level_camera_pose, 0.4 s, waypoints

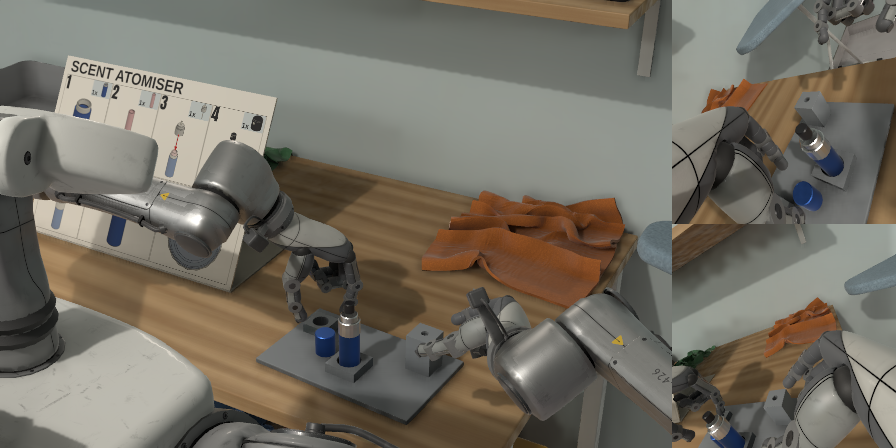R 120 688 1003, -67 51 54, 63 0 77, 39, tips 12 13 134, 16 89 135, 7 47 80, -11 43 71. L -25 739 1135, 0 100 0, -95 0 -31, 28, tips 13 -19 134, 16 -79 135, 7 -48 80, -10 -43 71. Camera 816, -1 47 88, 100 1 0
R530672501433551554563500577039t500500500i500500500m500500500r500500500 L494685534500600500405500469028t500500500i500500500m500500500r500500500

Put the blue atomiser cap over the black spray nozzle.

Rt500499500r500500499 L494688534500600500405500468024t500498501m500501500r499500500
